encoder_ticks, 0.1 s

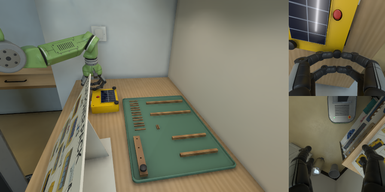R joints -20 -43 87 74 105 165 34, 377 -91 1058, 0 0 -100, 0 100 0, 126, tips 18 -74 147, 18 74 147, -18 74 147, -18 -74 147. L joints 92 -7 15 90 133 116 116, 33 560 846, -14 6 -99, -37 -93 0, 15, tips 18 16 131, 18 -15 130, -18 -7 126, -18 7 126. Torso joints 829. Base. Camera 744 175 1237, -58 65 -49, 73 68 5
1825,1560,3041,2888,3241,3924,2440,126,18,-74,147,18,74,147,-18,74,147,-18,-74,147,3095,1972,2219,3071,3564,3371,3373,15,18,16,131,18,-15,130,-18,-7,126,-18,7,126,829,0,0,2048

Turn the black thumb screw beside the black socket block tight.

1825,1560,3041,2888,3241,3924,2440,126,18,-74,147,18,74,147,-18,74,147,-18,-74,147,3107,1949,2234,3078,3628,3311,3062,0,18,8,126,18,-5,125,-18,-6,125,-18,6,125,829,0,0,2048
